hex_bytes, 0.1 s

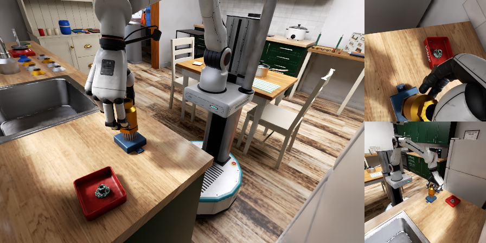R -156 316 517, 4 92 38, -11 38 -92, 69, tips 21 22 177, 34 111 178, 9 111 178, -14 57 94, -30 56 85. Base. Camera 449, 4 55 84, 100 -7 0

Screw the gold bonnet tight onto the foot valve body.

8088008007FF72F6127F6800800800800800800800800800800800800800800800800800800
